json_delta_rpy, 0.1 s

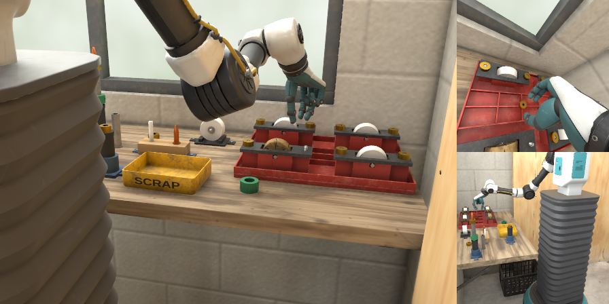R 532 -469 125, 0 0 -100, 84 -55 0, 33, tips 15 23 124, 24 70 125, 6 71 125, -10 40 66, -22 39 59. Base. Camera -542 -436 406, 93 12 -34, 13 -99 1

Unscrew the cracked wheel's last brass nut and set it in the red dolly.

{"arm": {"position": {"x": -9.1, "y": 14.0, "z": 0.8}, "rotation": {"roll": 0.0, "pitch": -0.1, "yaw": -9.8}}}
